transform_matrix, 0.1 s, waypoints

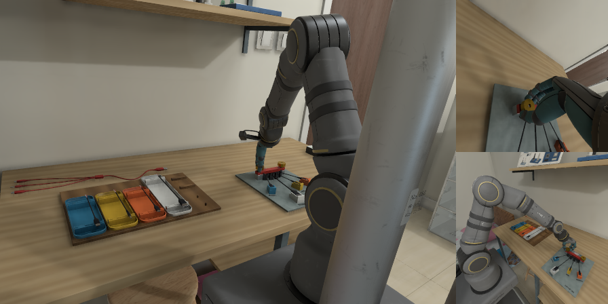R 496 -201 51, 0 0 -100, 78 -63 0, 19, tips 13 23 105, 21 54 105, 6 55 106. Base. Camera -179 406 409, 77 -54 -33, -55 -83 9
matrix: 0.629 0.777 -0.001 0.496 0.777 -0.629 -0.001 -0.201 -0.002 0.000 -1.000 0.051; gripper: 0.019; thumb: 0.013 0.023 0.105; index: 0.021 0.054 0.105; middle: 0.006 0.055 0.106
base: 0.000 0.000 0.000

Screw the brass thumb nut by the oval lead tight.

matrix: 0.931 0.366 -0.002 0.496 0.366 -0.931 -0.006 -0.201 -0.004 0.005 -1.000 0.051; gripper: 0.005; thumb: 0.015 0.033 0.101; index: 0.019 0.048 0.103; middle: 0.005 0.048 0.103
base: 0.000 0.001 0.000
